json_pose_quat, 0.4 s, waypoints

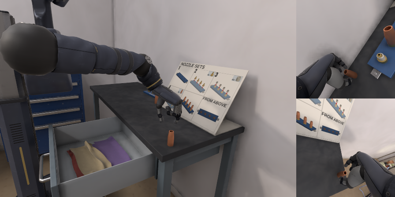R 381 -503 892, 0 0 -100, 78 -63 0, 21, tips 15 22 124, 15 72 126, 7 43 73, -10 40 66, -21 39 60. L 760 217 852, 16 8 -98, -91 41 -12, 19, tips 15 -23 124, 15 -71 126, 6 -43 74, -10 -40 66, -22 -39 60. Base. Camera 4 -938 1147, 52 80 -30, 84 -54 3
{"right": {"position": [0.381, -0.503, 0.892], "rotation": [0.002, -0.902, -0.432, -0.001], "gripper": 0.021, "thumb": [0.015, 0.022, 0.124], "index": [0.015, 0.072, 0.126], "middle": [0.007, 0.043, 0.073], "ring": [-0.010, 0.040, 0.066], "little": [-0.021, 0.039, 0.060]}, "left": {"position": [0.760, 0.217, 0.852], "rotation": [0.090, -0.545, 0.834, -0.012], "gripper": 0.019, "thumb": [0.015, -0.023, 0.124], "index": [0.015, -0.071, 0.126], "middle": [0.006, -0.043, 0.074], "ring": [-0.010, -0.040, 0.066], "little": [-0.022, -0.039, 0.060]}, "base": [0.000, 0.000, 0.000]}

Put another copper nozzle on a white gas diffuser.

{"right": {"position": [0.375, -0.527, 0.876], "rotation": [0.002, -0.913, -0.408, -0.001], "index": [0.015, 0.071, 0.126], "middle": [0.007, 0.044, 0.074]}, "left": {"position": [0.760, 0.217, 0.837], "rotation": [0.090, -0.545, 0.833, -0.012], "thumb": [0.016, -0.022, 0.124], "little": [-0.021, -0.039, 0.060]}}
